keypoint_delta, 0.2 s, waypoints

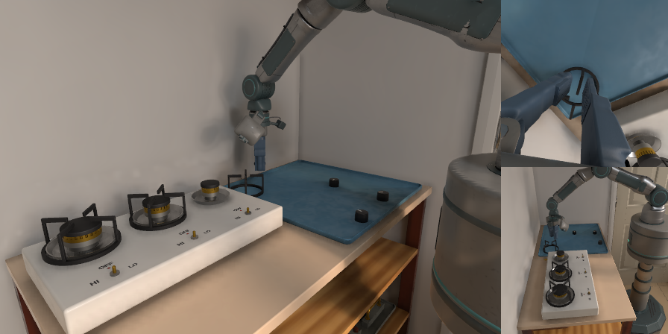R 23 294 997, 0 100 1, -1 1 -100, 22. Base. Camera 387, -1 28 96, 100 3 0

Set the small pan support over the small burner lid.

R500516501500501499501501499 B500500500
